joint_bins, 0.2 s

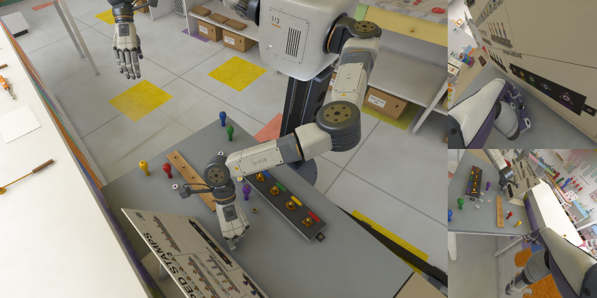R joints -38 117 42 97 129 -55 -32, 540 -319 1113, 0 0 -100, 65 76 0, 96, tips 15 -12 123, 21 106 124, 4 106 125, -13 107 122, -28 104 102. L joints 84 25 -106 64 57 -82 112, 689 265 856, 0 0 -100, -44 -90 0, 4, tips 18 -33 106, 18 -59 108, 7 -45 65, -10 -42 58, -22 -41 52. Torso joints 694. Base. Camera 885 500 1638, -42 -48 -77, -71 70 -5

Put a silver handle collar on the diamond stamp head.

128 128 128 128 128 128 128 255 128 128 128 128 128 128 128 128 128 128 128 128 128 128 128 138 126 111 129 141 135 132 1 128 128 128 128 128 128 128 128 128 128 128 128 128 128 128 128 128 128 128
